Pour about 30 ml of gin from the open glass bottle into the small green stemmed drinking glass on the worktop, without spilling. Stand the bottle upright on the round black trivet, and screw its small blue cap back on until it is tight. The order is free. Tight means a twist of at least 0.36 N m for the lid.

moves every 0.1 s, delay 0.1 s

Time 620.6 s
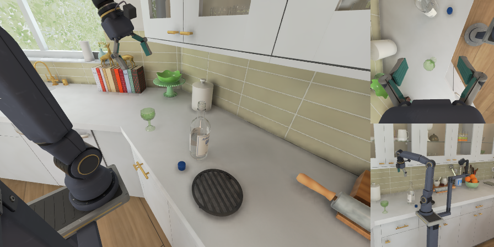C534 R461526385538592504443527422096e425493312

hold
R503502499501501499500
R508506498502502497500
R516512497504504494500
R525518494506506490500
R533522491508510487500
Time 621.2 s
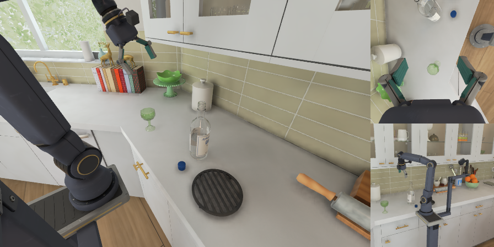C534 R468532383547588507441536428096e422493308

R540525489510513485500
R543526486511514484500
R544526484512515484500
R543526483512515486500
R542526482513513488500
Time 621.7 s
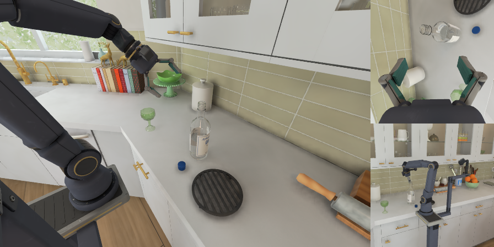C534 R490545376569572507439563452096e418494305

R541527480514510492500
R539528478514508496500
R536530478513506499500
R534533477514503503500
R533534477516500506500
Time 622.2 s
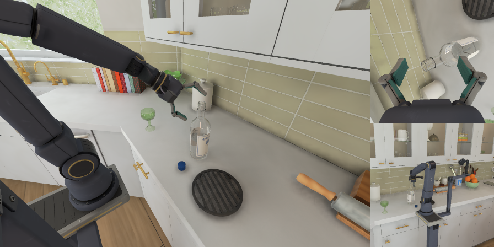C534 R513563364576564514438577482096e419493312

R530533477517498507500
R526532479520497508500
R522531482522496509500
R516526486524495508500
R509521491524495509500
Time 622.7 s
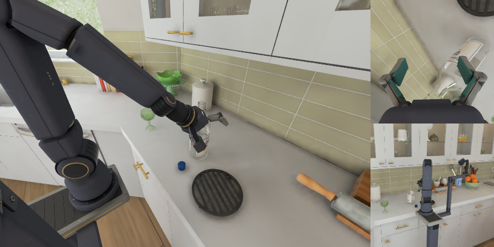C534 R526579354565565540428569504096e432492319

R501518496524496510500
R495515501524496511500
R489512503523497513500
R485509504522497514500
R481507506521496516500
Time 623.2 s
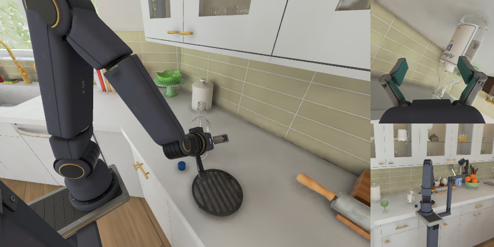C534 R523588354546549574413541527096e458496321

R479506506520496518500
R478504505517496517500
R479502504514495515500
R483500503510496512500
R489500502506497509500
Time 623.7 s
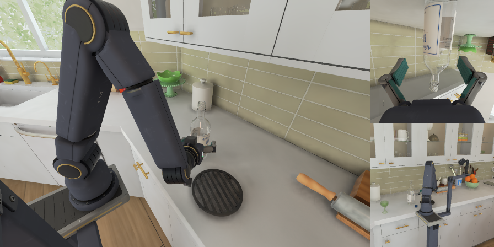C534 R512590356529537589404507528096e468501319

R494500501503498505500
R498500501
hold
hold
hold
R501502504
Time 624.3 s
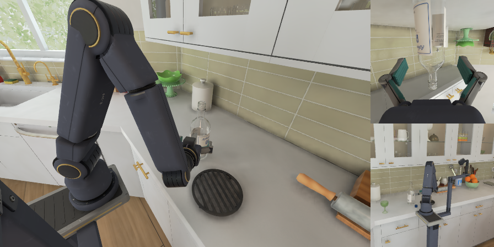C534 R510590356524535591403500526096e469501319

R503504508
R506507514
R508509520
R508511525
R508512527
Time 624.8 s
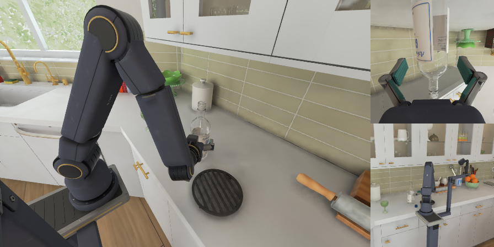C534 R513594366524535591403500526096e474504323

R508510526
R507509523
R505507519
R504505514
R503503509
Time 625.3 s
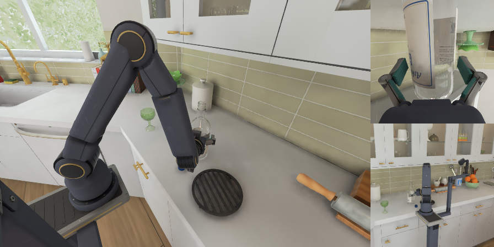C534 R516598377524534591403500526096e478508327

R501502505
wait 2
R500500500
hold
R500500500500500500460
R500500500500500500460
R500500500500500500460
hold
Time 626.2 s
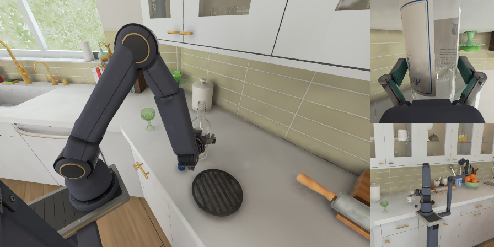C534 R517599379524535591403500526095e479508329

hold
R500500500500500500460
R500500500500500500460
R500500500500500500490
R501500500500500500490
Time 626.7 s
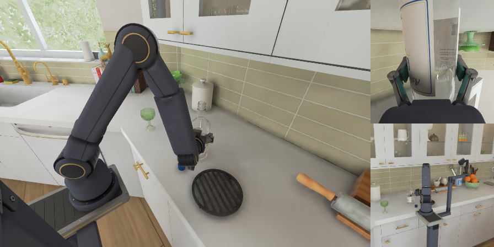C534 R517599379524534591403500526080e479508329

R501500500500500500490
hold
hold
hold
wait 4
R500498500
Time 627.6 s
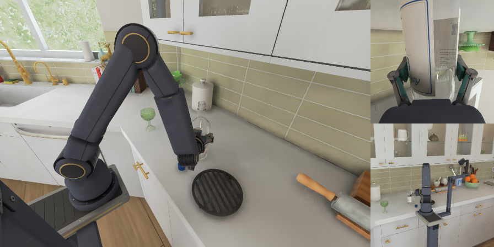C534 R517599379524535591403500526080e479508329

R500496500
R499492502500499499500
R498489506500498497500
R496487510499497495500
R494485513499496492500
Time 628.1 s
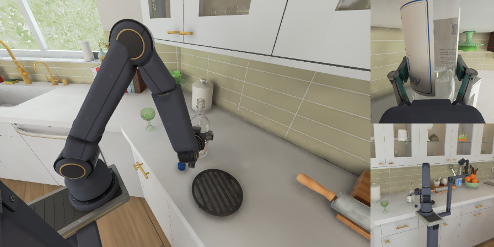C534 R516596381524535591403503524080e477507329

R492486518499495489500
R490488523498493487500
R489490525498492486500
R488491526498492485500
R488493526499493485500
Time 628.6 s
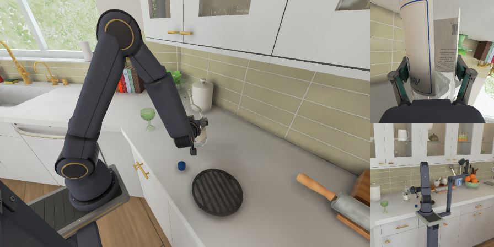C534 R511591393520533592404527512080e471503332

R488493527499492485500
R488494527499492485500
R488494527500492485500
R488496526501492485500
R488497526501492484500
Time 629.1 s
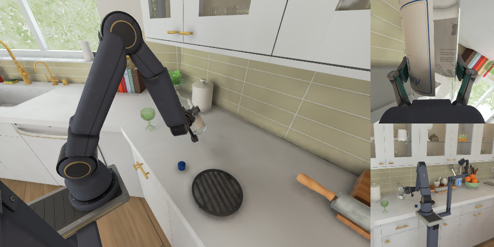C534 R504588408515528595416554498080e468504339

R488498527501492484500
R488499527501492485500
R488500526502492485500
R488500526503492485500
R488501526503492485500
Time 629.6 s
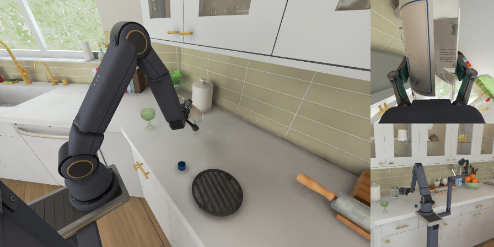C534 R497589425507521598439578488080e471509349

R488503526503493485500
R489503524504493486500
R490502522504493487500
R491503521503494488500
R491503520504495489500
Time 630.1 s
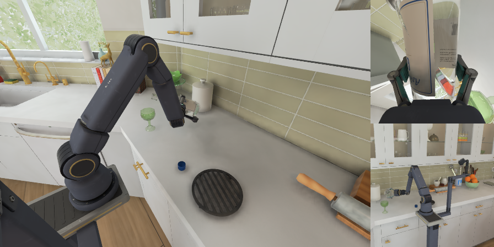C534 R491591439498513599463592487080e473515358

R492503517504495490500
R493502515503495491500
R494501512503496493500
R495501510502497494500
R497501507501499495500
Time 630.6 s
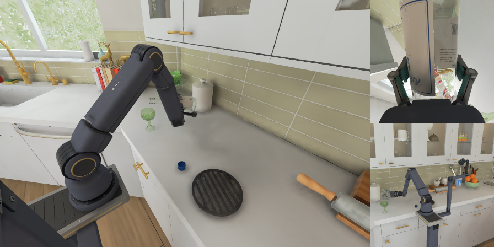C534 R487593446491508599477597490080e474520363

R498499504501499497500
hold
R500498500501500499500
hold
hold
